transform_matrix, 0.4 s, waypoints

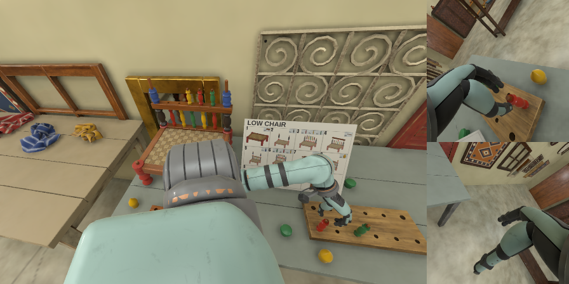R 534 -212 398, -1 0 -100, 100 0 -1, 81, tips 13 -10 103, 18 89 104, 3 90 105. L 404 266 125, 0 0 -100, -72 69 0, 31, tips 13 -18 104, 20 -61 105, 5 -61 105. Base. Head 81 43. Camera 43 83 711, 6 72 -69, 99 -15 -7
right matrix: 0.003 1.000 -0.009 0.534 1.000 -0.003 -0.001 -0.212 -0.001 -0.009 -1.000 0.398; gripper: 0.081; thumb: 0.013 -0.010 0.103; index: 0.018 0.089 0.104; middle: 0.003 0.090 0.105
left matrix: -0.692 -0.722 -0.004 0.404 -0.722 0.692 0.002 0.266 0.001 0.004 -1.000 0.125; gripper: 0.031; thumb: 0.013 -0.018 0.104; index: 0.020 -0.061 0.105; middle: 0.005 -0.061 0.105
base: 0.000 0.000 0.000
head: 1.417 0.751

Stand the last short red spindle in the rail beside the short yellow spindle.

right matrix: 0.003 1.000 -0.009 0.535 1.000 -0.003 -0.001 -0.212 -0.001 -0.009 -1.000 0.398
left matrix: -0.693 -0.721 -0.004 0.404 -0.721 0.693 0.001 0.265 0.002 0.004 -1.000 0.068; middle: 0.005 -0.062 0.105
